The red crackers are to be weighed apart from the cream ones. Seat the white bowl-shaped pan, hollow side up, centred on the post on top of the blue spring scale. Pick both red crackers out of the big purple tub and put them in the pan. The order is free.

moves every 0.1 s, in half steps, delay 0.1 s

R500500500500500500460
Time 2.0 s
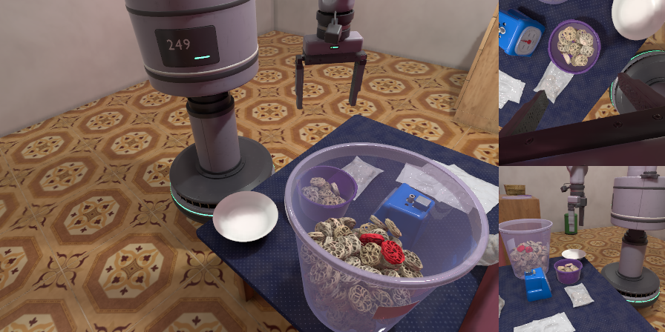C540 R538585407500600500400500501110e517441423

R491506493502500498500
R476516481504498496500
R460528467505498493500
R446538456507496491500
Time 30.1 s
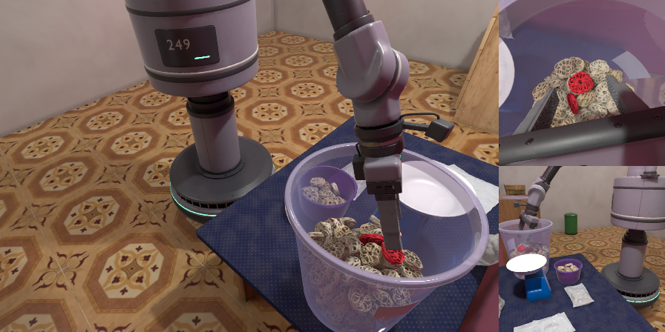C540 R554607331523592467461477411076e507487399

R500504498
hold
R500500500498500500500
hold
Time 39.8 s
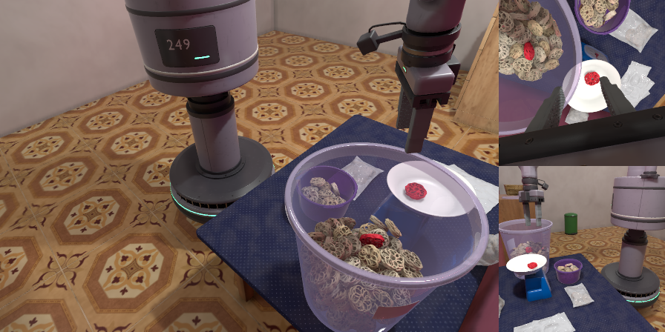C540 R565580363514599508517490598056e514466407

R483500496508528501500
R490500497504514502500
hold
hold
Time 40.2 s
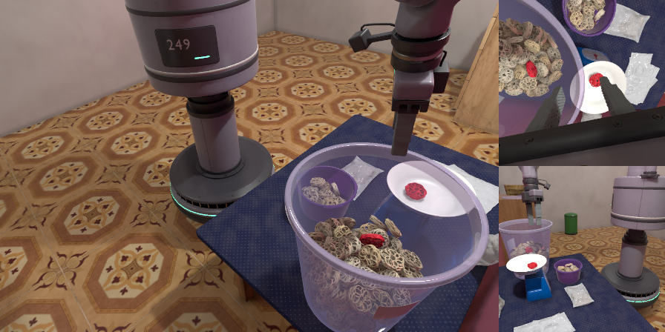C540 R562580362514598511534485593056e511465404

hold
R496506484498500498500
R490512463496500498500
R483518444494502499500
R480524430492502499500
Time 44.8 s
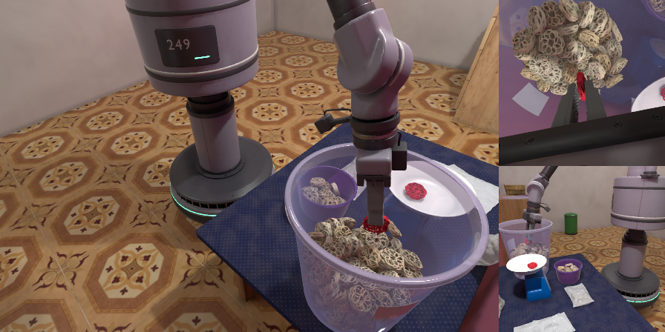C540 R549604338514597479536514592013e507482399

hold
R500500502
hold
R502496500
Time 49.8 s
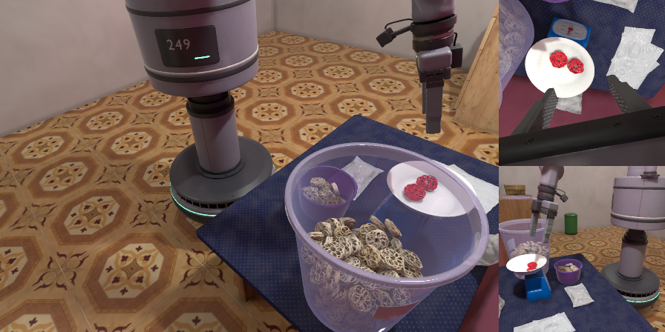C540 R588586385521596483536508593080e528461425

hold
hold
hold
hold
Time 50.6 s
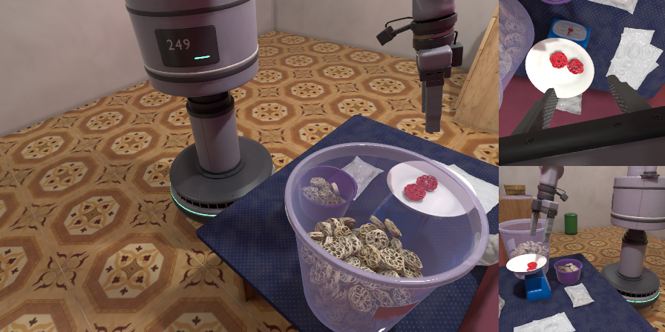C540 R588586385521596484535508593080e528461425

done
